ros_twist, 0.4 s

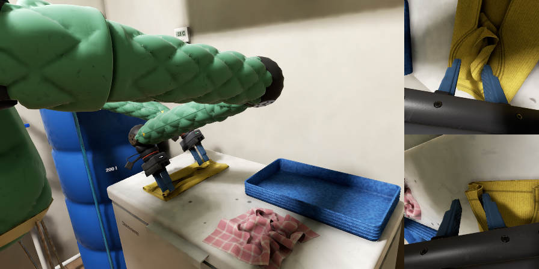R 558 80 36, 0 -54 -84, 0 84 -54, 34. L 791 133 44, 0 -59 -81, 0 81 -59, 34. Base. Camera 53 -635 504, 66 68 -31, 69 -72 -10

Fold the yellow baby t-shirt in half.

right_twist: {linear: {x: 0.001, y: 0.030, z: 0.032}, angular: {x: 0.00, y: 0.00, z: 0.00}}
right_gripper: {position: 0.034}
left_twist: {linear: {x: 0.000, y: 0.025, z: 0.037}, angular: {x: 0.01, y: 0.00, z: 0.00}}
left_gripper: {position: 0.034}
cmd_vel: {linear: {x: 0.000, y: 0.000}, angular: {z: 0.000}}
